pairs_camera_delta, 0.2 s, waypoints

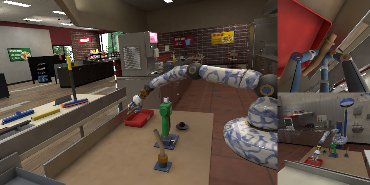R -51 127 1292, -49 66 57, -72 -67 17, 13, tips 0 -23 147, 8 7 143, -6 7 143. Base. Camera 527, -8 -97 -24

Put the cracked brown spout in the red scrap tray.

position x=+7 y=+31 z=+3 rotation rx=-0.3 ry=-1.1 rz=-2.8 grip=-13 thumb thumb_x=+0 thumb_y=+27 thumb_z=-14 index index_x=-1 index_y=-16 index_z=-5 middle middle_x=+0 middle_y=-17 middle_z=-5 | base forward=+0 left=+0 turn_left=+0.0
